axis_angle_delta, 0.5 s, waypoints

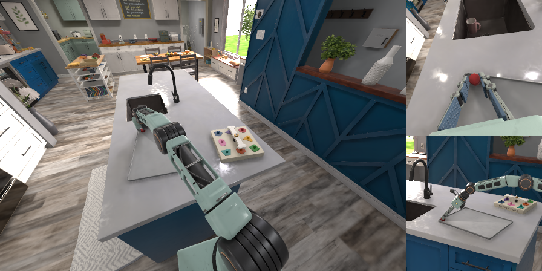R 850 321 41, 60 23 -77, 35 -94 0, 30. Base. Head -16 41. Camera 2 112 629, 73 -20 -65, -27 -96 0

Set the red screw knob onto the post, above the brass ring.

position: -2.5 -5.0 5.8; gripper: 0.0
base: 0.0 0.0 0.0
